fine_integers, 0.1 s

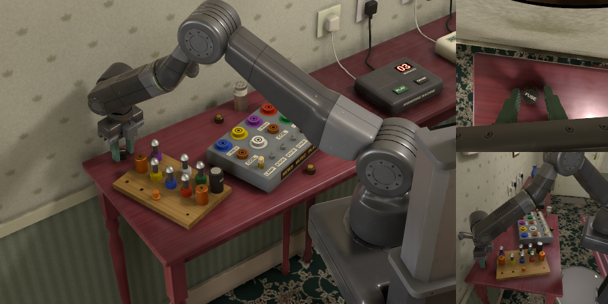R 568 473 819, 9 5 -99, 50 -87 0, 35. Camera -954 607 2025, 75 -20 -63, -28 -96 -3
56828,47301,81891,-30076,-8094,-1564,3538

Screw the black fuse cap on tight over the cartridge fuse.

56782,47217,81847,-30084,-8097,-1546,1263
